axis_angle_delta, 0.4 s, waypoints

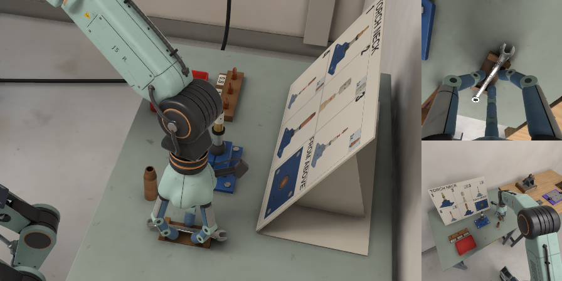R 493 -291 23, -1 -5 -100, -17 -98 6, 27, tips 0 -22 147, 18 10 147, -19 11 147. Camera 526 -1018 907, 0 73 -68, 100 3 4

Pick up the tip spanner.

position: 0.0 0.0 -0.6; rotation: 0.69 0.15 0.71 0.1; gripper: 2.7; thumb: 0.0 0.0 -0.1; index: 0.0 0.0 -0.1; middle: 0.0 0.0 0.0
